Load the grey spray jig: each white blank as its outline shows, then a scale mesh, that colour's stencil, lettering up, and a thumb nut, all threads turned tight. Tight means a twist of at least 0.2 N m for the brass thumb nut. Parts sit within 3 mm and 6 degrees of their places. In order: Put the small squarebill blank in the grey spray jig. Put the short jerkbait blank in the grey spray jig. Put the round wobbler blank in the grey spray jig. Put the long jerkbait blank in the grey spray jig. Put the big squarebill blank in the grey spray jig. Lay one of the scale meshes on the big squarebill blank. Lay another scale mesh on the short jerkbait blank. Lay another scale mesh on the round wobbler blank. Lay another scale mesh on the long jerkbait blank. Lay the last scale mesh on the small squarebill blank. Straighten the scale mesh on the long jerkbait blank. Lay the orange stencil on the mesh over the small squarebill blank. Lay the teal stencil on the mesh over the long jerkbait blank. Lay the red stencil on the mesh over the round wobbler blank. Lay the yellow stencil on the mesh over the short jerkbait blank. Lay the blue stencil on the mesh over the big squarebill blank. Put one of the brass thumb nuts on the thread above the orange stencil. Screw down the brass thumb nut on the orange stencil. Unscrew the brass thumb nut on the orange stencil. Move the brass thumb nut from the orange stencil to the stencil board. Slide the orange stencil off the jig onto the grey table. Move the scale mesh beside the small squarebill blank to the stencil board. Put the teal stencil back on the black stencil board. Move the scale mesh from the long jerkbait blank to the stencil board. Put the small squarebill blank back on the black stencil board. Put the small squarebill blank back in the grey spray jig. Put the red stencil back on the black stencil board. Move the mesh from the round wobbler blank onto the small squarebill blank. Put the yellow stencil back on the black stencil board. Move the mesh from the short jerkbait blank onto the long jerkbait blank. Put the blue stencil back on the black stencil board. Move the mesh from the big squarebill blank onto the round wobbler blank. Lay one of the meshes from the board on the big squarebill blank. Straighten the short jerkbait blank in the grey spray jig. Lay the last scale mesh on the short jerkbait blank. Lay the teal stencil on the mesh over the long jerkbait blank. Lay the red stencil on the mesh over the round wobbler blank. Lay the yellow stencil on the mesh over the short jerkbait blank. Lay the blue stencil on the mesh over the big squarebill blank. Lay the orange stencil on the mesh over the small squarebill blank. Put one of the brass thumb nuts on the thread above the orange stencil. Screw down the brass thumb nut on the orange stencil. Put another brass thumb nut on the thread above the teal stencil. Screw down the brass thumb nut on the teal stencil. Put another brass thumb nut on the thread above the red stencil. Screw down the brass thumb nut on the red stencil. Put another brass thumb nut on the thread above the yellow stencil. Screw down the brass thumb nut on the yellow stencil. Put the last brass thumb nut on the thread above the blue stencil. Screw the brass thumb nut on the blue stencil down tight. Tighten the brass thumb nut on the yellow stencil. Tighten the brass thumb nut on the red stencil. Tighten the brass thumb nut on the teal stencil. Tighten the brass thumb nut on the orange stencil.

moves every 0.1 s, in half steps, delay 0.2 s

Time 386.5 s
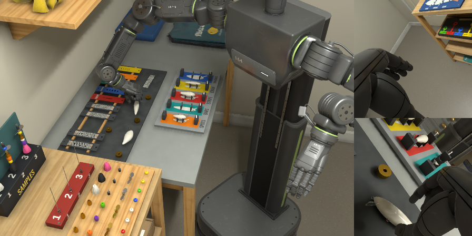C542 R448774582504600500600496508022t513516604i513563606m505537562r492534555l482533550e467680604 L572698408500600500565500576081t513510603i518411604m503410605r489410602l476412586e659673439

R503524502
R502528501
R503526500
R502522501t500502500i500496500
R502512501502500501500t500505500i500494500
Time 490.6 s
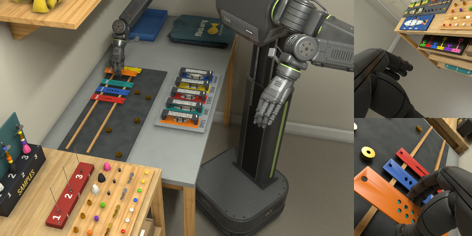C542 R429767627500600498474498403034t513516605i520562605m506562605r492534549l482534545e481676677 L559686458500600500569500572081t513510603i518411604m503410605r489410602l476412586e648661484

R566484345
R584490356
R604494368
R623496387r500501499
R639496409
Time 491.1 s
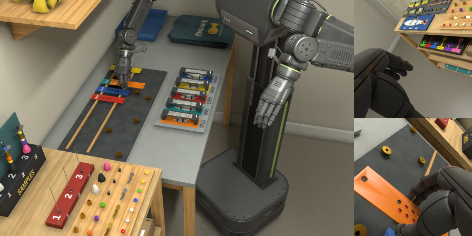C542 R443763595501600498475499403034t513516605i520562605m506562605r492534548l482535543e477679671 L559686458500600500569500572081t513510603i518411604m503410605r489410602l476412586e648661484

R650496431499502502500
R657496449
R660496464
R661498474
R646500483
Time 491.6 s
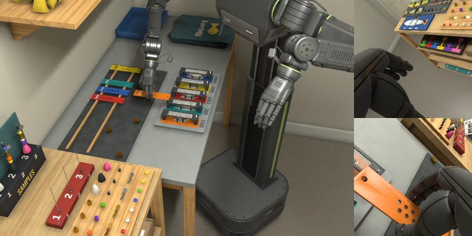C542 R474763578501600498474499403034t513516605i520562605m506562605r492535547l482535543e482691670 L559686458500600500569500572081t513510603i518411604m503410605r489410602l476412586e648661484

R620506492
R582516496
R547526500
R519526501
R506516502
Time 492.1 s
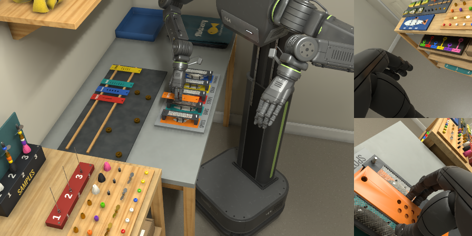C542 R500765575500600498474498403034t513516605i520562605m506562605r492535547l482535543e492702669 L559686458500600500569500572081t513510603i518411604m503410605r489410602l476412586e648661484

hold
hold
hold
R499500494
R495500484
R490502463e488520466
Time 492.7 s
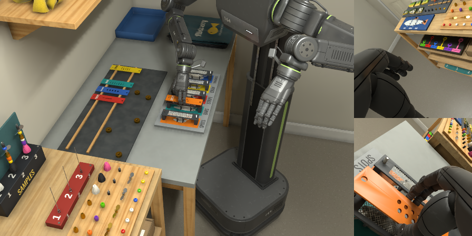C542 R502767575501600498474498403034t513516605i520562605m506562605r492535547l482535543e492703669 L559686458500600500569500572081t513510603i518411604m503410605r489410602l476412586e648661484

R485502447
R481502434
R480500433
R486500445
R490500463
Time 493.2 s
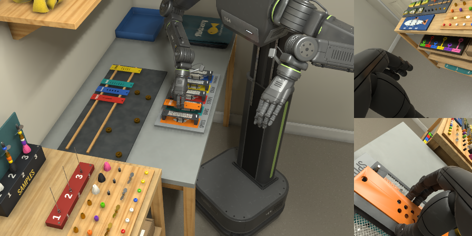C542 R499768565501600498474498403034t513516605i520562605m506562605r492535547l482535543e490709659 L559686458500600500569500572081t513510603i518411604m503410605r489410602l476412586e648661484

R494500481
hold
R500502500
R500506503
R500510503
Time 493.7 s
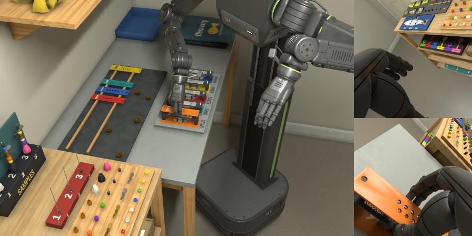C542 R497768558501600498474498403034t513516605i520562605m506562605r492535547l482535543e490711654 L559686458500600500569500572081t513510603i518411604m503410605r489410602l476412586e648661484

R500512503
R502514501
R502514501
R500514503
R500512503t501510498i500495499m499495499r500501500
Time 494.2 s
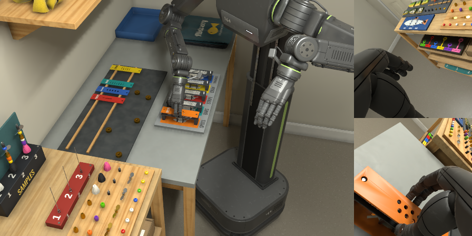C542 R497771558501600498474498403034t513516605i520562605m506562605r492535547l482535543e491712654 L559686457500600500569500572081t513510603i518411604m503410605r489410602l476412586e648661484

R500508503498500499500t500503500i500498500m500498500r500501500
R500504503500500497500t500499500i500501500m500501500r500499500
Rt500499500i500502500r500499500
Rt500499500i500502500m500502500
Rt500498500i500503500m500503500
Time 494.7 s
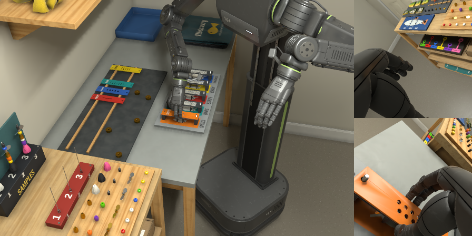C542 R497773558502600498474498403036t513514605i520563606m506563605r492535547l482535543e491712654 L559686458500600500569500572081t513510603i518411604m503410605r489410602l476412586e648661484

Rt500495500i500506500m500506500r500500501l500500501
Rt500495500r500498502l500499503
Rr500499505
Rr500499503l501499505
Rr500500503
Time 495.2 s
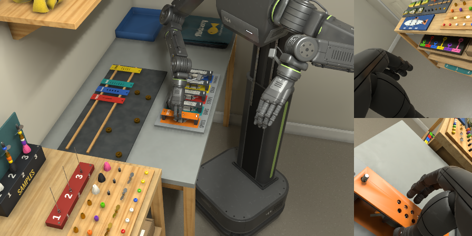C542 R497773558502600498474498403047t513509605i520569606m506569605r492534549l481534545e491712654 L559686458500600500569500572081t513510603i518411604m503410605r489410602l476412586e648661484

R500500503r500501503l501499503
R499500504r500501503l500500501
Rr500500503l500500501
hold
hold
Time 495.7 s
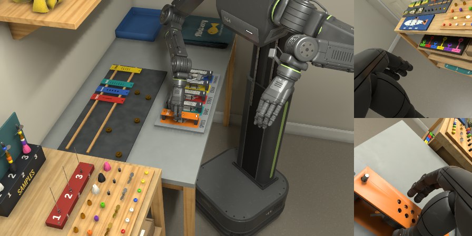C542 R497773558502600498474498403049t513508605i520569606m506569605r492534554l482533549e491712654 L559686457500600500569500572081t513510603i518411604m503410605r489410602l476412586e648661484

R502484501
R498468503
R481454513
R455450527
R419460550
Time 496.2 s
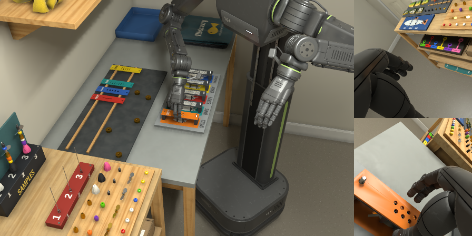C542 R496769559502600498474498403049t513508605i520570606m506569605r492534555l482533550e489710655 L559686457500600500569500572081t513510603i518411604m503410605r489410602l476412586e648661484

R389474570
R368486585
R363492593499500502500
R362496600
R365498607
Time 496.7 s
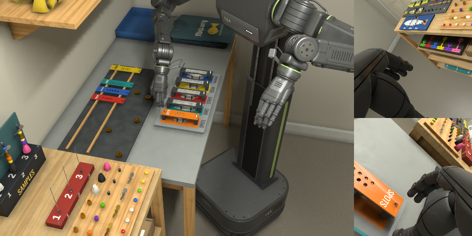C542 R473764572502600498474498403049t513508605i520570606m506569605r492534555l482533550e481693666 L559686458500600500569500572081t513510603i518411604m503410605r489410602l476412586e648661484

R370498613
R374498618500500503500
R382498624
R388500629
R395504633
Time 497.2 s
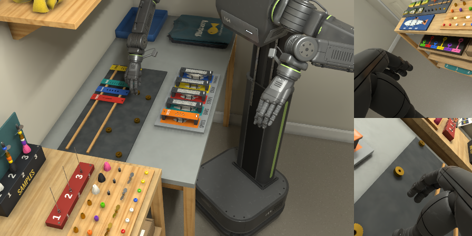C542 R445764596501600498475498403049t513508605i520570606m506569605r492534555l482533550e477677673 L559686458500600500569500572081t513510603i518411604m503410605r489410602l476412586e648661484

R401510631499500502500
R419526614
R438540591
R464550556
R484546528
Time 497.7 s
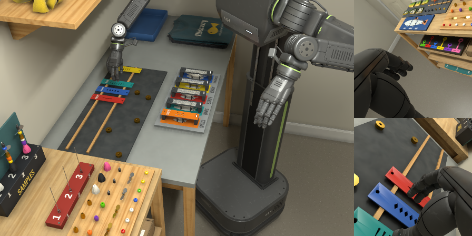C542 R425768622500600498475498403049t513508605i520570606m506569605r492534555l482533550e479679674 L559686458500600500569500572081t513510603i518411604m503410605r489410602l476412586e648661484

R497532508
hold
R503504500
hold
hold
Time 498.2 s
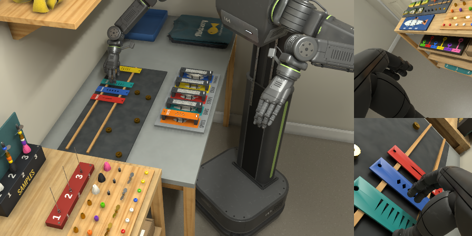C542 R422774625500600498475498403049t513508605i520570606m506569605r492534555l482533550e479685671 L559686458500600500569500572081t513510603i518411604m503410605r489410602l476412586e648661484

hold
hold
R502498497
hold
hold
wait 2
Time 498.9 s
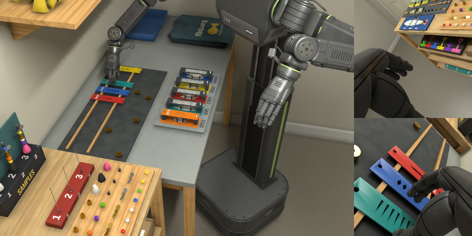C542 R422774625500600498475498403049t513508605i520570606m506569605r492534555l482533550e479685671 L559686458500600500569500572081t513510603i518411604m503410605r489410602l476412586e648661484

R502508504
R504516505500502503500
R504524505
R503526502e498516486
R502526501500500500500
R503522500
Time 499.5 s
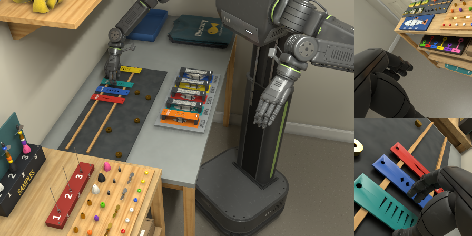C542 R423778626499600498474498404049t513508605i520570606m506569605r492534555l482533550e480687670 L559686458500600500569500572081t513510603i518411604m503410605r489410602l476412586e648661484

R502516501
Rt500502500i500498500m500497500
R502504501t500504500i500495500m500495500
R500500503500500497500t500504500m500495500
Rt500505500i500495500m500495500
